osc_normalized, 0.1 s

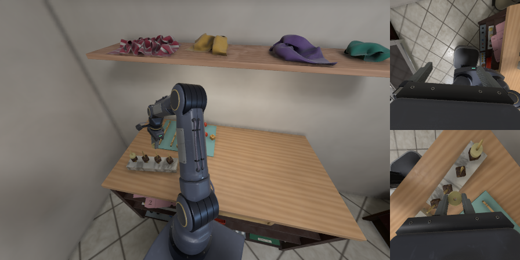R 444 -424 979, 11 23 -97, 91 -42 0, 32. L 370 246 1285, 0 0 -100, 0 -100 0, 110. Base. Head -64 43. Camera 8 -75 1576, 32 -65 -69, -90 -44 0

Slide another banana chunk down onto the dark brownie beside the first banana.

[0.089, 0.094, 0.042, 0.002, -0.002, 0.025, 0.43, 0.001, 0.002, 0.000, 0.000, 0.000, 0.000, -1.00, 0.000, 0.000, 0.000, 0.000, 0.000]
